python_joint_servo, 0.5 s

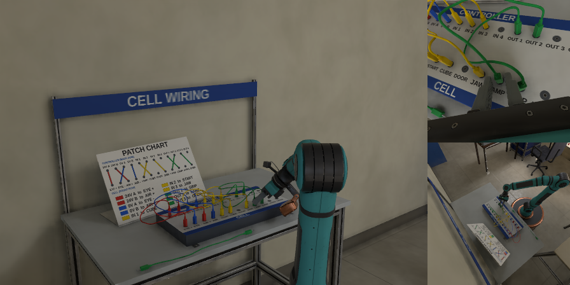R joints 41 -20 132 49 60 88, 470 -165 70, 62 33 -71, 47 -88 0, 23. Camera -681 878 694, 79 -57 -24, -59 -81 -2
arm.servo_j([0.724, -0.356, 2.312, 0.862, 1.054, 1.529])
arm.gripper.move(0.023)

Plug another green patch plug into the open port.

arm.servo_j([0.762, -0.389, 2.233, 0.792, 1.205, 1.536])
